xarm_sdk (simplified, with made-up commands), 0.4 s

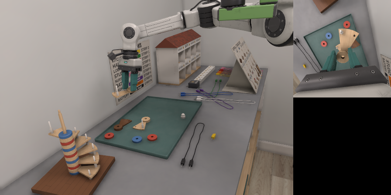R 889 -23 207, 3 20 -98, 99 -16 0, 38. Base. Camera 351 672 509, 51 -77 -38, -85 -51 -10
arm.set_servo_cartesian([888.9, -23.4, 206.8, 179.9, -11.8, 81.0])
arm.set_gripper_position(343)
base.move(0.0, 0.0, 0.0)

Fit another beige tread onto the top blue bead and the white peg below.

arm.set_servo_cartesian([896.2, 81.7, 248.6, 179.8, -12.2, 65.3])
arm.set_gripper_position(272)
base.move(0.2, -0.2, 0.0)
